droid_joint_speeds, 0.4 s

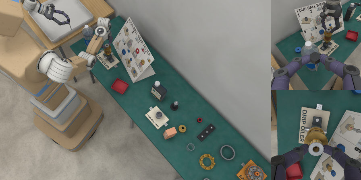R joints 35 -8 -7 66 -14 -102 34, 473 -170 917, 0 -1 -100, 99 -16 0, 23, tips 0 -20 145, 0 20 146. L joints 34 41 -40 122 -55 -25 160, 405 89 1064, 43 -69 -58, -85 -52 0, 13, tips 0 14 146, 0 -16 146. Torso joints 631. Base. Camera -211 -814 2274, 35 19 -92, 56 -83 3

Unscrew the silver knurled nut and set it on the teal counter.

[0.10, -0.02, 0.30, -0.17, -1.01, 0.00, -1.29, 0.94, 0.000, 0.000, 0.000, 0.000, 0.000, 0.000, 0.00, 0.00, 0.00, 0.01, 0.00, 0.00, 0.01, 1.00, 0.000, 0.000, 0.000, 0.000, 0.000, 0.000, -0.001, 0.000, 0.000, 0.000]
